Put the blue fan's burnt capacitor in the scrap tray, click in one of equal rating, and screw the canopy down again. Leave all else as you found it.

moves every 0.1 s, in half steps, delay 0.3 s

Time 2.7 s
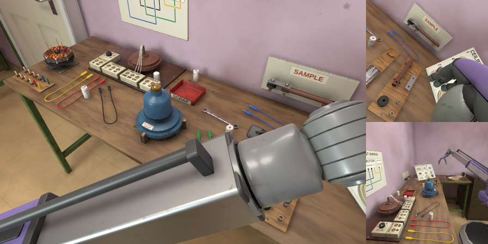C545 R551597313500600500556500583093t515490622i521603619m504605623r487605619l472601598e516558287

R498498499
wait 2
R500500500
hold
Re500498500
Re498496499
R497500501e497498501
Re496498498
Re498498499
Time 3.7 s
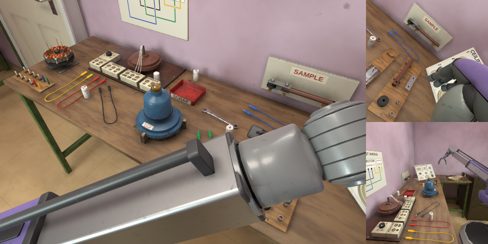C545 R551597313500600500556500583093t515490622i521603619m504605623r487605619l472601598e516558287

Re498496499
Re497496501
R498498499e498494499
Re498496499
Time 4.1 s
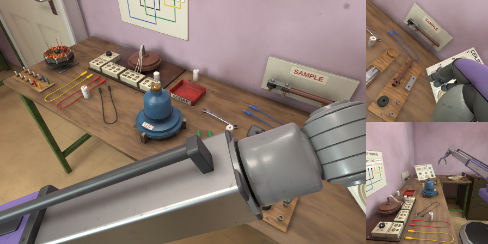C545 R551597313500600500556500583093t515490622i521603619m504605623r487605619l472601598e516558287

Re498496499
Re498496499
Re498494499
Re498494499
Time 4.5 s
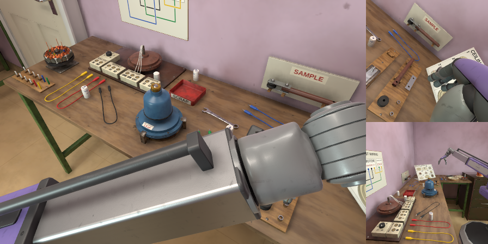C545 R551597313500600500556500583093t515490622i521603619m504605623r487605619l472601598e515557287

Re497494501
Re498496499
Re498494499
Re498492499
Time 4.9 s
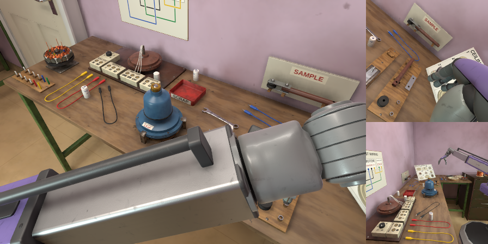C545 R551597313500600500556500583093t515490622i521603619m504605623r487605619l472601598e515556287

Re497494501
Re497494501
Re497494501
Re498494499
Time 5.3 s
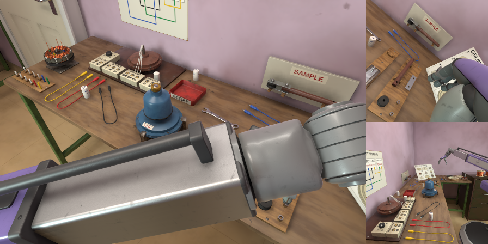C545 R551597313500600500556500583093t515490622i521603619m504605623r487605619l472601598e514555287

Re498492499
Re498492499
Re498492499
Re497492501
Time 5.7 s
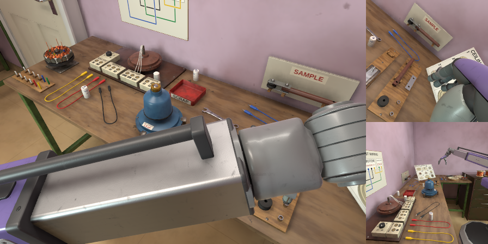C545 R551597313500600500556500583093t515490622i521603619m504605623r487605619l472601598e514554287

Re497494501
Re497494501
Re499496502
R498494499e498492499
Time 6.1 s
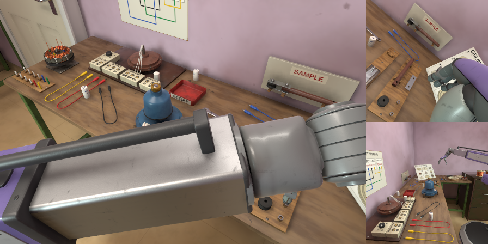C545 R551597313500600500556500583093t515490622i521603619m504605623r487605619l472601598e514552287

Re498494499
Re500496500
hold
hold
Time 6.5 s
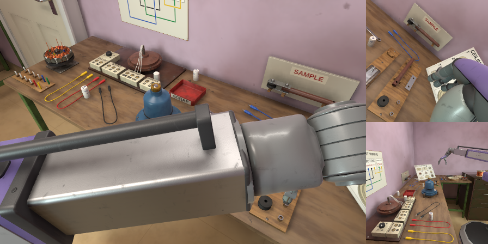C545 R551597313500600500556500583093t515490622i521603619m504605623r487605619l472601598e514551287

hold
hold
hold
hold
Rr500499500
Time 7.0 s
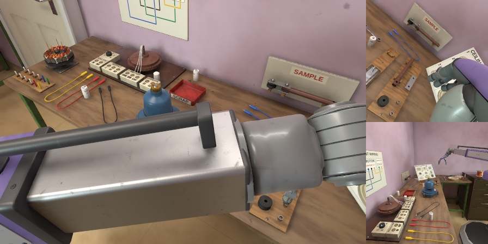C545 R551597313500600500556500583093t515490622i521603619m504605623r487605619l472601598e513551287

Ri501500500m501500500r500485503l500495503
Ri502500500r500456498l502473507
Rm502500500r503434474l506447497
Ri502500500r504443459l509440476
Rr504469465l508458469
Rr502490478
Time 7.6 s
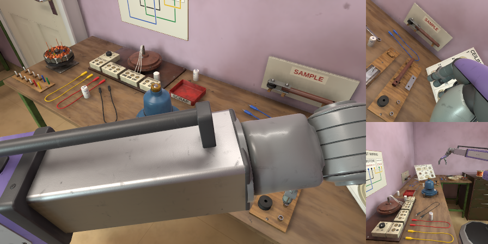C545 R551597313500600500556500583093t515490622i523603619m505605623r487564618l473576606e513551287

Rr500497494l502494487
R497498503t500502500i500499500m500499500r500498494l502498493
R483502523500504500500t500505500i500496501m500495500
R466506546500510500500t500508500i500493502m500492500r500500497
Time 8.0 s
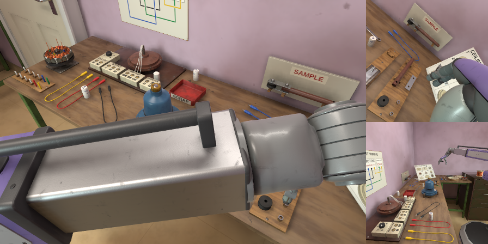C545 R551597313500600500556500583093t515490622i524603619m506605623r491532581l480534575e513551287

R447508570500516500500t500510500i500491503m500489500
R436510583500518500500t500511500i500491503m500489500
R430512592500518500500t500511500i500491502m500489500
R430514592500520500500t500511500i500492501m500489500
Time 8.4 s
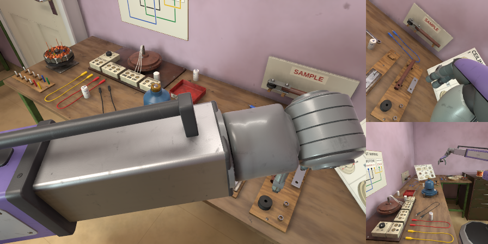C545 R545598322500600500561500579085t515498622i524597621m506598623r491531578l482533570e506552295

R432512592501520498500t500509500i500491501m500489500
R432512592501520498500t500507500i500495500m500495500
R430512592500520500500t500505500i500496500m500496500
R431514590502520501500t500498500i500497500
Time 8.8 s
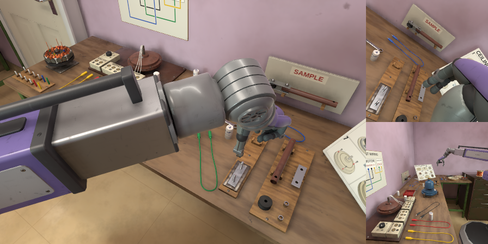C545 R531601341500600500572500570060t515510622i524586623m506584623r491531578l482533570e490555312

R430514592502518501500t500499500i500497500
R433514591500518500500t500501500
R433512591500520500500t501511499i499495500m500493499r500500498l501499499
R432512592502520501500t500500499i500501500m501500500r500500499l501500500
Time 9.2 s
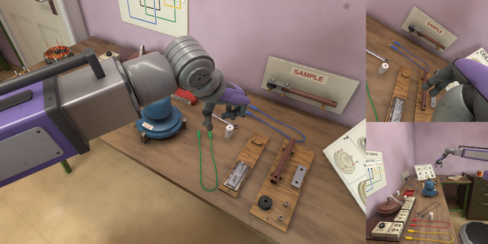C545 R517604360500600500581500559054t515512622i524581623m506580623r491531578l482533570e474558329

R432512592502520501500t500506499i500498500m500497499
R433514591500520500500t499496500i500501500m500504500l500500501
R431514590500520500500m500502500
R431514590502518501500i500501500
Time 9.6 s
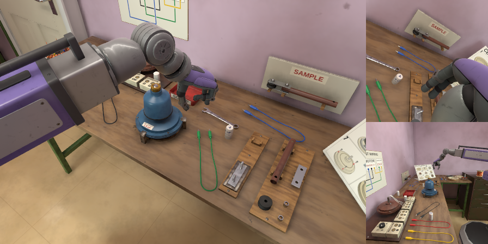C545 R503607379500600500588500547047t516517621i524580623m506578623r491531578l482532570e461560348

R433512591502518501500
R433512591500520500500
R433512591500520500500
R434514589502520501500
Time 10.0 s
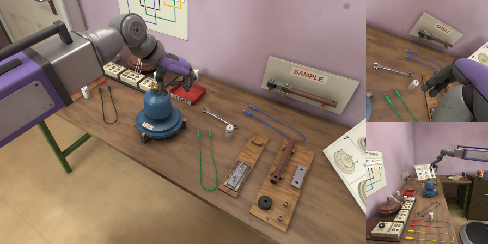C545 R489610399500600500594500534050t515515622i524580623m506580623r491531578l481532570e448563366

R445512574502516501500
R457508557502512501500
R474502532
R491500511500502500500
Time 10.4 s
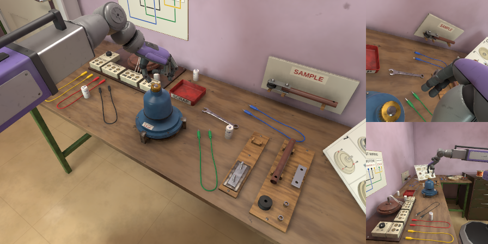C545 R476613417501600500598499521050t515515622i524580623m506580623r491531578l481532570e437565386

hold
hold
hold
hold
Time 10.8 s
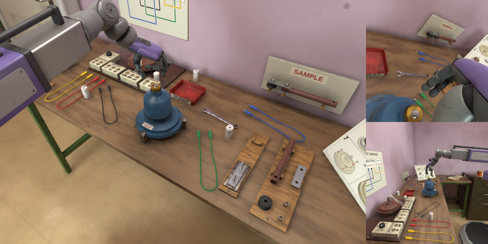C545 R473614421501600500598499518050t515515622i524580623m506580623r491531578l481532570e435566391

R502496496
R501496494
hold
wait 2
R502502496500520500500t500502500i500499500m500498500
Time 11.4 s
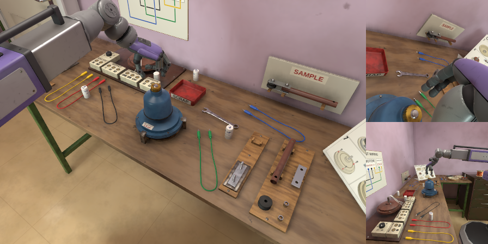C545 R473614421501600500598499518050t515515622i524580623m506580623r491531578l481532570e435565390

R502506495500542500500t500506500i500498500m500497500l501500500
R502510495500560500500t502526494i499488499m500487497r500499497l501500498
R502514495500570500500t500501500i500499500m500500501r500500501l501500501
R504516495500576500500t500495501m500502501r500500501
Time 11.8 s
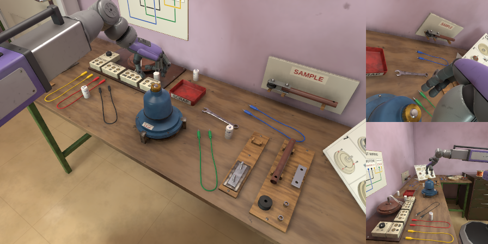C545 R473614421500600500600500509049t515516622i524580623m506579623r491531578l481532570e434566393

R504516495500576500500
R502518495500578500500m500503500
R502520495502578501500
R502522495502578501500r500500499
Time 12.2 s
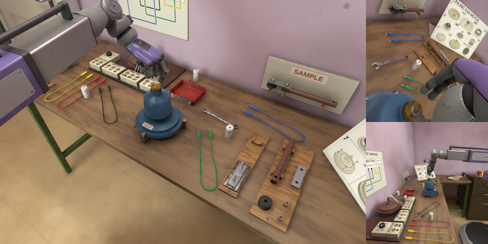C545 R474617420500600500592500460041t515521622i523577623m506576623r491531578l482532571e437569406

R502522496502574501500
R501520498502564501500
R501516498502548501500
R500508496500526500500
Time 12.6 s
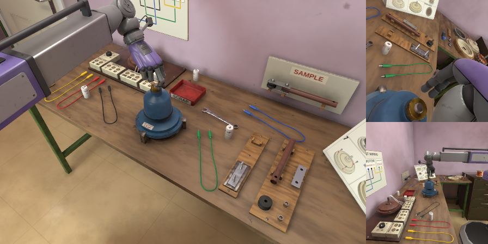C545 R474622419501600502557501418046t515517622i524578623m506578623r491531579l482532571e445572418

R500502496500510500500
hold
R501498498
hold
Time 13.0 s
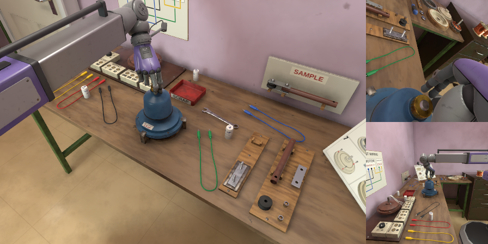C545 R474625419502600502531501405046t515517622i524578623m506578623r491531578l482532571e450574421

Rt500504500i500496500m500496500
Rt500507500i500493500m500493500
Rt500510500i500490500m500490500
Rt500511500i500489500m500489500
Rt500510500i500493500
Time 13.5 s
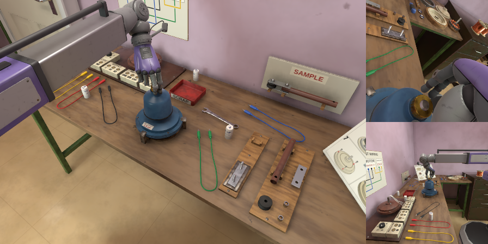C545 R474625419502600502530501405040t515520622i524575623m506575623r491531578l482532571e450574421

Rt500505498i500495499m500496499l500501500
Rt502522491i498487497m499489495r500499496l501500498
Rt504537481i497479494m499481491l502499496
R501498498500478500500t505541478i497476493m499478490r500499496l502499496
